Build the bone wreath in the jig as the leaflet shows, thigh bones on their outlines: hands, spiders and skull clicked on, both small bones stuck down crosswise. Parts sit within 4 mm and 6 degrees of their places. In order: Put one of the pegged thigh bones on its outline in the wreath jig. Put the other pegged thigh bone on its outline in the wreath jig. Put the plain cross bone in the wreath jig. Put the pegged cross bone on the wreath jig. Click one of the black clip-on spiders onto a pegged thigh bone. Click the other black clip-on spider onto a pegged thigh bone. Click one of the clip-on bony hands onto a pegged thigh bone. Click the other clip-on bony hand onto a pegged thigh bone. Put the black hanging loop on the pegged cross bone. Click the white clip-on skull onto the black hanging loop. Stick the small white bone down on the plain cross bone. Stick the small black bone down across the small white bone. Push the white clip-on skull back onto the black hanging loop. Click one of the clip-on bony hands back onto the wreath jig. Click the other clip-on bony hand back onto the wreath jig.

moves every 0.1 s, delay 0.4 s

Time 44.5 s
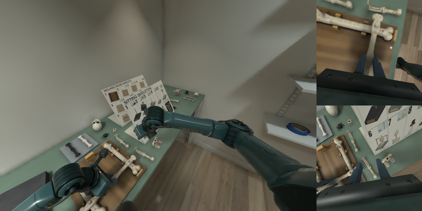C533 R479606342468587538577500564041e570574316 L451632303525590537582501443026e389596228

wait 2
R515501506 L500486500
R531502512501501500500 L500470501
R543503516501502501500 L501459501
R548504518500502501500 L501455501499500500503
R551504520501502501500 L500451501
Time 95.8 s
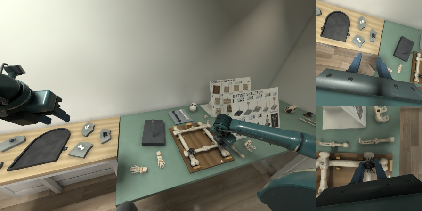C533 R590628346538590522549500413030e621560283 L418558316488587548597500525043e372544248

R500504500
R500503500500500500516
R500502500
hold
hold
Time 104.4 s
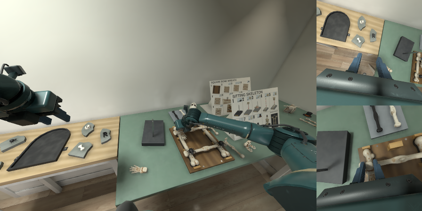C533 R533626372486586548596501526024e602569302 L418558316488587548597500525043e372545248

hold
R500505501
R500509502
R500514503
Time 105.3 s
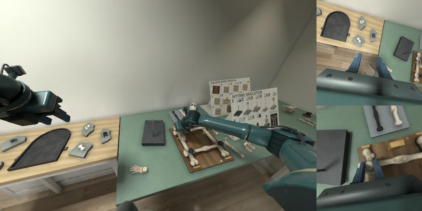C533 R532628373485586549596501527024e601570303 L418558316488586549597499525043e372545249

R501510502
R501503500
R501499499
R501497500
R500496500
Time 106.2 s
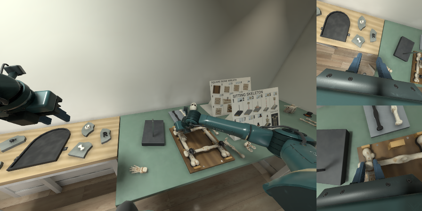C533 R533627371485586548596502526024e602570302 L418558316488587548597500525043e372545248

R500501500
R500503500
R500504500
R500503500500500500515
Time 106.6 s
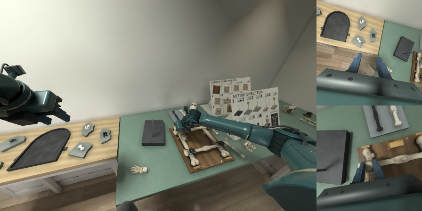C533 R533627372485586548596502526024e602570302 L418558316488587548597500525043e372545248

hold
hold
hold
R500501500
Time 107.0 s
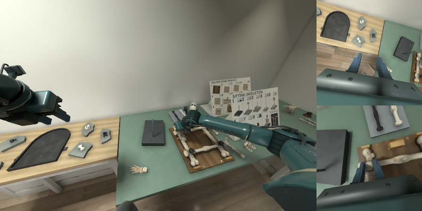C533 R533628372485586548596502527024e602570302 L418558316488587548597500525043e372545248

hold
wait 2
R500486499 L507507500500506500500
R500470499500500500505 L515514501500512500500
R500459500 L520519501499516500500
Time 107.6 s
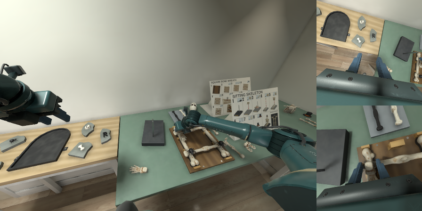C533 R533628372485586548596502526039e601570302 L418558316488587548597500525043e372545248

R499455500499500500516 L523521501499518500500
R499451500e502480506 L525523502499518500500
R499448500500500500516 L524522501499518500500
R500447500 L524522501500519500500
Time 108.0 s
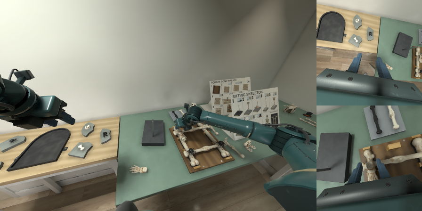C533 R533620371485586548596502526044e602568302 L422562316493587549599500514043e372546247

R500447500500499500516 L524522500500519500500
R500447500 L524522500499519500500
R499449500499500500514 L524522501499519500500
R499454500 L523522501499518500500
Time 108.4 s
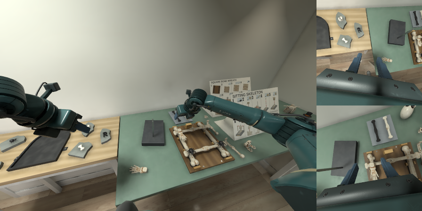C533 R533598371486586548596501526069e603560304 L432571316506587548599500487043e373551248

R499460500500500500505 L523522500499518500500
R500470500 L523522500500519500500
R500481500 L524523500500519500500
R500491500 L523522500499518500500
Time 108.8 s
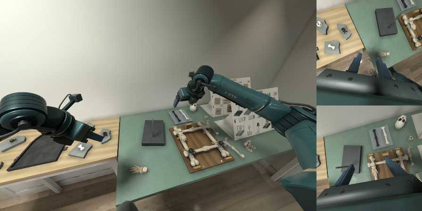C533 R533576371486587548596501527092e602553307 L443581317519588544591500459043e375556250

L523522499499519501500
L523522499500519501500
L523522499500518500500
L523522499499518500500
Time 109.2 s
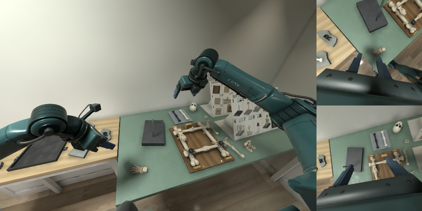C533 R533564371486587548596501527096e599548310 L453590317530588536576500436043e378561254

L523522499499519500500
L522522499500519501500
L522522499500518501500
L522522499500518501500
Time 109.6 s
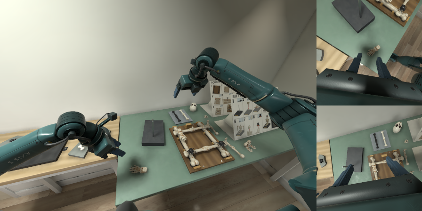C533 R533564371486587548596501527096e599548310 L463600317538589526556500417043e382566259

L522521499500519500500
L522521499500519500500
L521521499499518501500
L518519499499516501500
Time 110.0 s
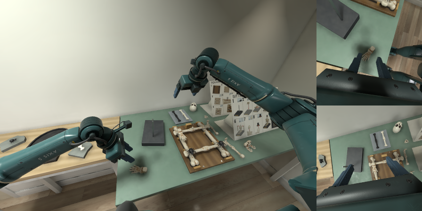C533 R533564371486587548596501527096e599548310 L473609316543589514531500405043e388571264

L514515499500513500500
L509510499500508500500
R500500500 L505506500500504500500
L503503500500502500500
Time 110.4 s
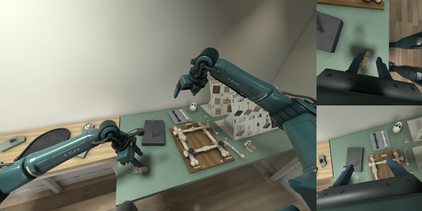C533 R533564371486587548596501527096e599548310 L482619316544590501503500400043e397575270

hold
L501500500500501500500
L500500500
hold
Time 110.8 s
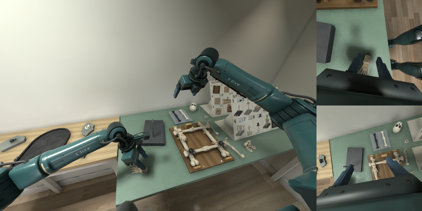C533 R533564371486587548596501527096e599548310 L486623316544590496492500400043e401577273

hold
L499513500501501500500
L498527500501502500500
L498531499
L500527499500501500500
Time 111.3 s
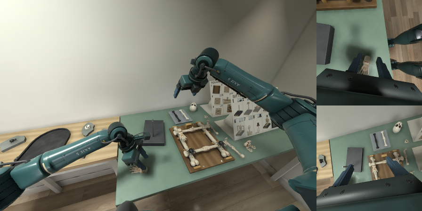C533 R533564371486587548596501527096e599548310 L486623316544590496491500400043e402577273

L500522500
L500516500
L499509500
hold
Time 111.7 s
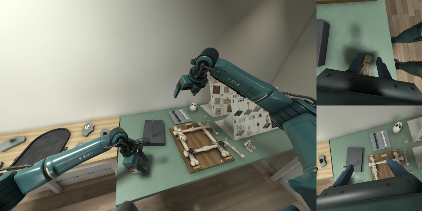C533 R533564371486587548596501527096e599548310 L486631316544590496489500401043e403580272

hold
L500499500500500500460
L500499500500500500460
L500500500500500500463
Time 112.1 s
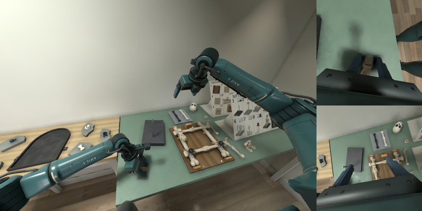C533 R533564371486587548596501527096e599548310 L486639316544590495489500401043e404583271

hold
hold
hold
hold
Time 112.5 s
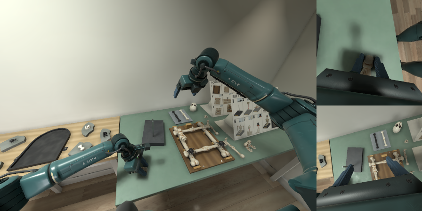C533 R533564371486587548596501527096e599548310 L486639316544590495489500401028e404583271

hold
R498498488501499501500 L500485500
R496496474502498501500 L499470500500499500500
R495493462504497501500 L494462500500495500500
R493492458504496500500 L486464499500490500500
R493493460504496500500 L479474499500485500500
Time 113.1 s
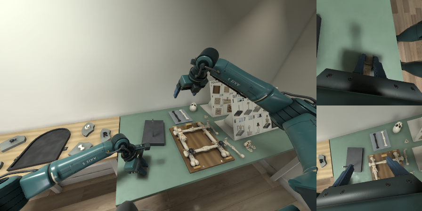C533 R533564371485587548596501527096e599548310 L486638315544590495489500401024e404583271

R494495466503496501500e510493491 L475486498500482500500
R496497476502497501500e508495493 L474492498500481500500
R497497485 L474494498500481500500
R499499493 L473495498500481500500
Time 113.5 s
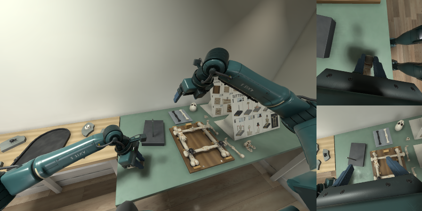C533 R530561355482584552595500532096e604547306 L481623315544590500499501400024e398577271

L472494498500481500500
R500500500 L472494498500482500500
L473494498500482500500
R500500500 L473494498500481500500
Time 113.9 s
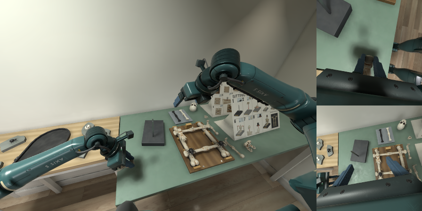C533 R529560345479582554594501535096e607546303 L470620314542590512527500404024e389575262

L472494497500481500500
L472494497500481500500
L472494497500481500500e488489481
L472494498500481500500
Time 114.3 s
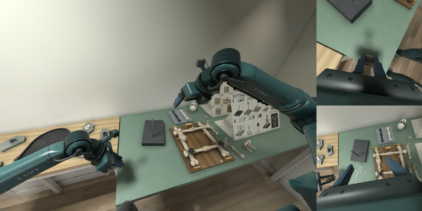C533 R529560345480582553594501535096e608546303 L458617313537590524553500415024e381573253

L472494498500481501500
L472495497500481501500
L471494496500481500500
L471494496500481500500
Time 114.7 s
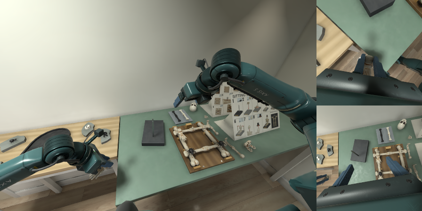C533 R529560345480582553594501535096e608546303 L446614312529590533575500434024e376569244

L472494497500482500500
L472494497500482500500
L471494497500481500500
L471494496500481501500
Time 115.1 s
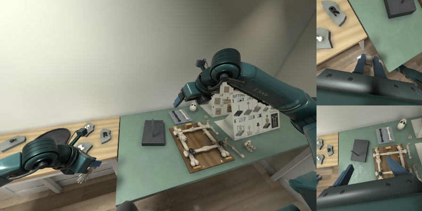C533 R529560345480582553594501535096e608546303 L433612311519590540591500458024e372565236

L472494496500481501500
L472494496500481500500
L472494495500482500500
L475495496500484500500
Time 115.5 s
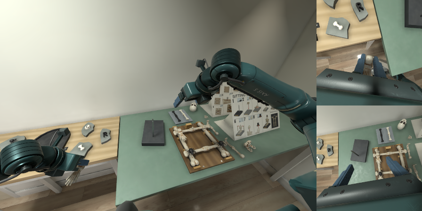C533 R529560345480582553594501535096e608546303 L421609309507590543599500485024e369562229

L481496497500487500500
L488497498500492500500
L493498499500495500500
L496499499
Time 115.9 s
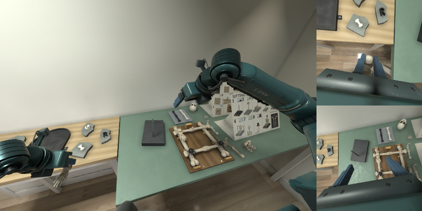C533 R529560345480582553594501535096e608546303 L409606307495590544599500512024e368558223

L498500500
hold
hold
hold
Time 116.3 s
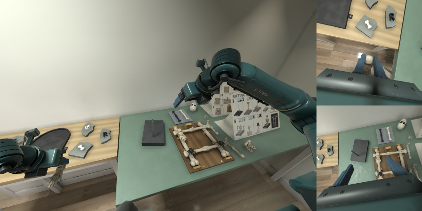C533 R529560345480582553594501535096e608546303 L404605307490590543597500523024e367557221

hold
B500499500
B501497500
B501494500
B501492500
B501491500
L500499499500499500500 B502489500
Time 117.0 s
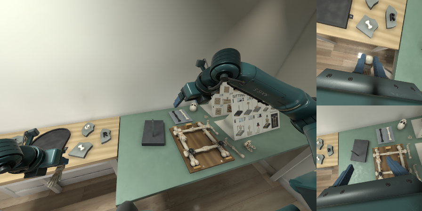C533 R529560345480582553594501535096e608546303 L404606307490590543597500523024e368557221

B502487500
L500500501 B502485500
B503484500
B503482500
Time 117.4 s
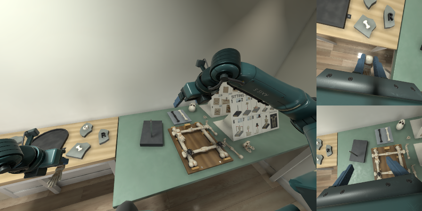C533 R529560345480582553594501535096e607546303 L404606307490590543597500523024e367557221

B503480500
B503479500
B504477500
B504475500
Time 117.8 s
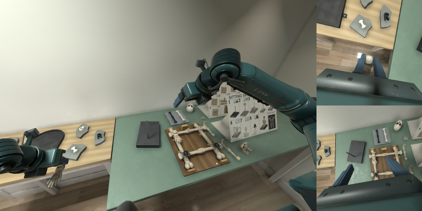C533 R529560345480582553594501535096e607546303 L404605307490590543597500524024e367557221

L500500500 B504474500
B504473500
B505471501
B505470501
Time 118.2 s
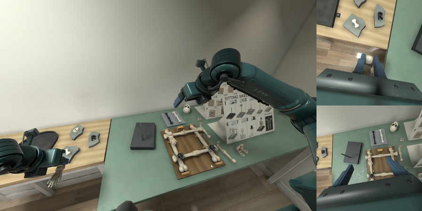C533 R529560345480582553594501535096e608546303 L404605307490590543597500524024e368557221

B505469500
B505468500
B505466500
B506465500
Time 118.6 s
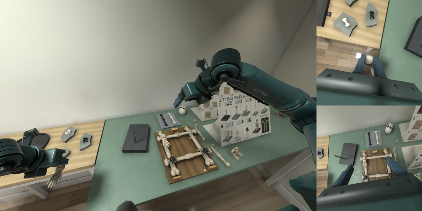C533 R529560345480582553594501535096e608546303 L404605307490590543597500524024e368557221

B506464500
B506464500
B506463500
B506462500
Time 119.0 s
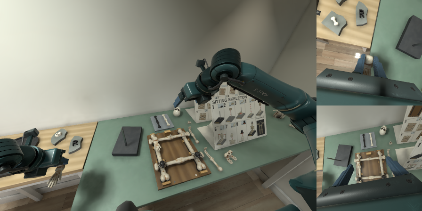C533 R529560345480582553594501535096e608546303 L404606307490590543597500524024e368557221

B506461500
B506460500
B506460501
B506460501
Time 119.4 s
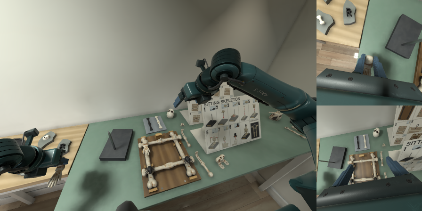C533 R529560345480582553594501535096e608546303 L404605307490590543597500524024e368557221

B507460500
B507459500
B507459500
B506459500
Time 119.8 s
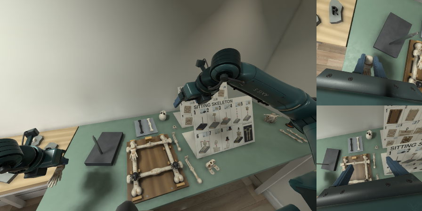C533 R529560345480582553594501535096e608546303 L404605307490590543597500524024e367557221

B506459500
B506459500
B507459500
B507459500
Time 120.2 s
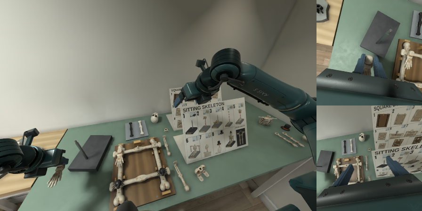C533 R529560345480582553594501535096e608546303 L404605307490590543597500524024e367557221

B507459501
B506460501
B506461500
B506462500
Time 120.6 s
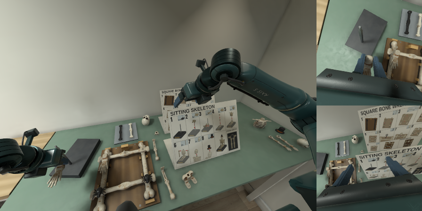C533 R529560345480582553594501535096e608546303 L404605307490590543597500524024e367557221

B506462500
B506463500
B506463500
B506464500
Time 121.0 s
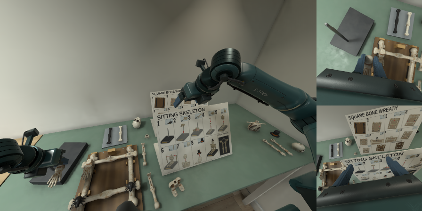C533 R529560345480582553594501535096e608546303 L404605307490590543597500524024e367557221

B505466500
B505467500
B505468500
B505469500
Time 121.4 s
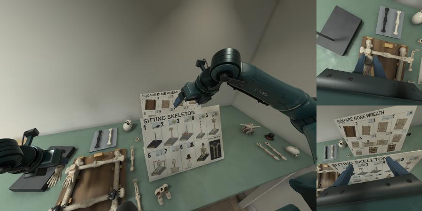C533 R529560345480582553594501535096e608546303 L404605307490590543597500524024e367557221

B505470500
B505471500
B504473501
B504475501
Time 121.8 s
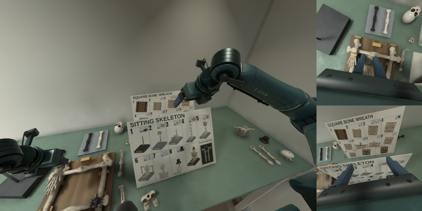C533 R529560345480582553594501535096e608546303 L404605307490590543597500524024e368557221

B504476500
B504477500
B503479500
B503481500
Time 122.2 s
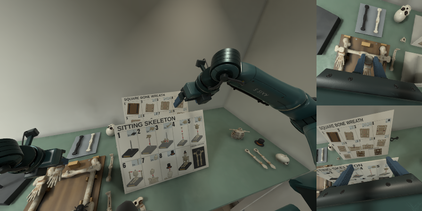C533 R529560345480582553594501535096e607546303 L404605307490590543597500524024e367557221

B503482500
B503484500
B502486500
B502488500
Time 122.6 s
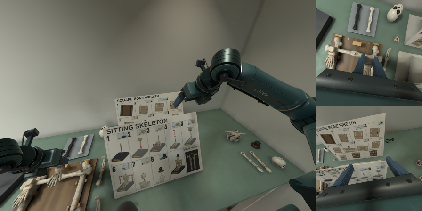C533 R529560345480582553594501535096e607546303 L404605307490590543597500524024e367557221

B501489500
B501491500
B501493500
B501495500
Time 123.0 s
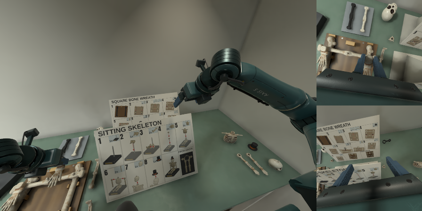C533 R529560345480582553594501535096e607546303 L404605307490590543597500524024e367557221

B501497500
hold
hold
hold
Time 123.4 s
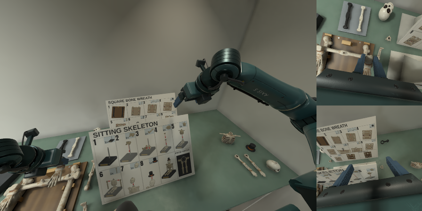C533 R529560345479582553594501535096e607546303 L404605307490590543597500524024e367557221

R505509511 L496512499500501500500
R511519524 L492524498
R515528533 L492530498500501500500
R518531537 L494529498
